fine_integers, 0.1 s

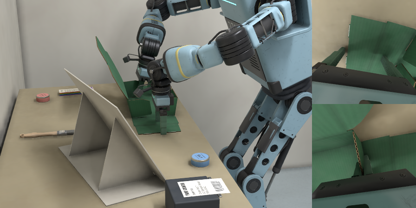R 499 -116 17, 27 -1 -96, -5 -100 0, 3. L 480 243 14, 0 -2 -100, -6 -100 2, 108. Base. Camera 833 1857 671, -19 -92 -33, -98 21 -1
49878,-11586,1706,31034,-737,4332,288,47987,24258,1355,31154,-1002,5,10806,0,0,0

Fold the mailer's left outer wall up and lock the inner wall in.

49851,-11612,726,31042,-629,4218,364,48136,23867,1104,31061,-1135,13,10792,-5,-2,-1
